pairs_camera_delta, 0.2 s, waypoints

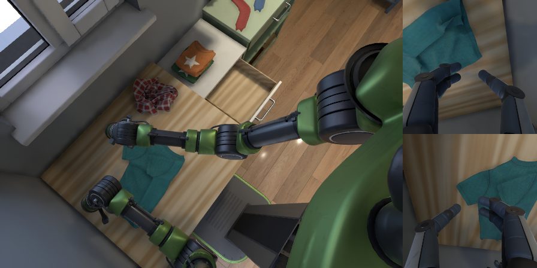R -320 28 1039, -6 27 96, 90 43 -6, 32, tips 0 -25 145, 12 24 147, -12 24 146. L -371 263 972, -5 26 96, -90 40 -16, 31, tips 0 25 145, 12 -24 146, -12 -24 147. Base. Camera 1918, 3 -28 -96

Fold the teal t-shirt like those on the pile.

R: position x=-7 y=+0 z=+2 rotation rx=-0.2 ry=+0.0 rz=-1.6 grip=+1 thumb thumb_x=+0 thumb_y=+0 thumb_z=+0 index index_x=+0 index_y=+0 index_z=+0 middle middle_x=+0 middle_y=+0 middle_z=+0 | L: position x=-4 y=-3 z=+2 rotation rx=-0.6 ry=+3.6 rz=+10.4 grip=-1 thumb thumb_x=+0 thumb_y=+0 thumb_z=+0 index index_x=+0 index_y=+1 index_z=+0 middle middle_x=+0 middle_y=+0 middle_z=+0 | base forward=+0 left=+0 turn_left=+0.0
